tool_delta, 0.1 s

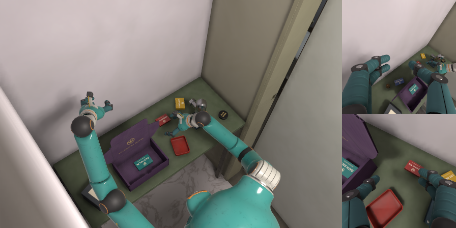R 41 1548 909, -61 74 29, 34 -9 94, 84, tips 0 -51 145, 12 50 147, -12 50 147. L -249 1157 777, 6 59 81, 100 0 -7, 40, tips 0 29 146, 12 -27 147, -12 -27 147. Base. Camera 1660, 2 85 53, 100 -3 0

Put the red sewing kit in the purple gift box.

R510531519489498514501t500500500i500500500m500500500 L500500500500500500501t500500500i500500500m500500500
